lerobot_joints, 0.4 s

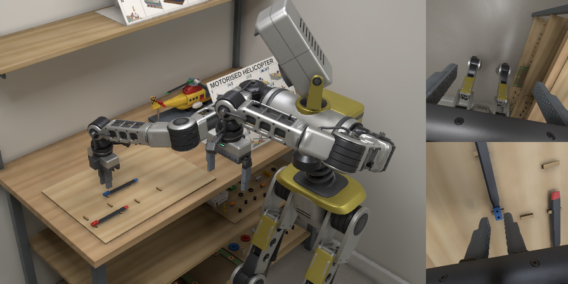R joints 88 -3 100 75 89 80 110, 454 -490 64, -1 0 -100, 2 100 0, 21. L joints 119 13 -90 85 117 -98 74, 403 2 322, 0 0 -100, 0 -100 0, 110. Torso joints 385. Base. Camera 1305 817 1200, -61 -59 -54, -70 71 2
{"right_j1.pos": 87.6, "right_j2.pos": -2.9, "right_j3.pos": 99.9, "right_j4.pos": 74.6, "right_j5.pos": 89.3, "right_j6.pos": 79.8, "right_j7.pos": 109.5, "right_grip.pos": 19, "left_j1.pos": 118.5, "left_j2.pos": 13.1, "left_j3.pos": -90.0, "left_j4.pos": 85.3, "left_j5.pos": 117.4, "left_j6.pos": -98.3, "left_j7.pos": 74.3, "left_grip.pos": 100, "t1.pos": 385.4, "forward.pos": 0.0, "left.pos": 0.0, "turn_left.pos": 0.0}

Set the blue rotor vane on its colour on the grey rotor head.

{"right_j1.pos": 87.2, "right_j2.pos": -2.6, "right_j3.pos": 100.3, "right_j4.pos": 73.7, "right_j5.pos": 89.9, "right_j6.pos": 79.3, "right_j7.pos": 110.4, "right_grip.pos": 19, "left_j1.pos": 118.5, "left_j2.pos": 13.1, "left_j3.pos": -90.0, "left_j4.pos": 85.3, "left_j5.pos": 117.4, "left_j6.pos": -98.3, "left_j7.pos": 74.3, "left_grip.pos": 100, "t1.pos": 385.4, "forward.pos": 0.0, "left.pos": 0.0, "turn_left.pos": 0.0}
